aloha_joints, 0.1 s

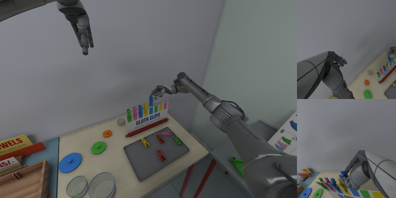R joints 55 46 -30 52 114 -61 4, 806 -285 270, -15 84 -53, 98 17 0, 4, tips 16 36 134, 17 65 135, 7 49 67, -11 46 60. L joints 107 40 -58 91 76 -100 71, 676 20 638, 0 0 -100, -100 0 0, 104, tips 9 10 133, 25 -112 135, 7 -113 135, -11 -113 131. Torso joints 839. Base. Camera 142 -31 737, 79 -27 -56, -32 -95 0
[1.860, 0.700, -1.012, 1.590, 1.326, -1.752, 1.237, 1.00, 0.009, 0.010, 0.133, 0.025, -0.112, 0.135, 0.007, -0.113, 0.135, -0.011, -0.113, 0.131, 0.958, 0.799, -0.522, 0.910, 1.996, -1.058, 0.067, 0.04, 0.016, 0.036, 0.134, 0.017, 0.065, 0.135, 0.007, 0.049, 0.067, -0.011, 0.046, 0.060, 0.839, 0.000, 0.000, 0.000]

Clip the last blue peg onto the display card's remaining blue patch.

[1.860, 0.700, -1.013, 1.590, 1.326, -1.752, 1.237, 1.00, 0.009, 0.010, 0.133, 0.025, -0.112, 0.135, 0.007, -0.113, 0.135, -0.011, -0.113, 0.131, 0.947, 0.778, -0.511, 0.869, 2.000, -1.062, 0.054, 0.00, 0.019, 0.056, 0.127, 0.020, 0.047, 0.128, 0.007, 0.049, 0.067, -0.011, 0.046, 0.060, 0.839, 0.000, 0.000, 0.000]
